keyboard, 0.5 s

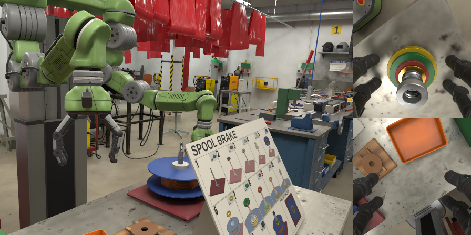R -176 200 589, 3 100 -9, -96 0 -28, 84, tips 18 -50 147, 18 50 147, -18 50 147, -18 -50 147. L 121 389 1124, 0 100 0, 96 0 29, 84, tips 19 50 146, 18 -50 146, -18 -51 147, -18 52 147. Base. Camera 1254, 1 18 98, 100 -5 0

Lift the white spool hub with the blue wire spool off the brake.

L> d1 r28 s1 index 0 -2 0 middle 0 2 0
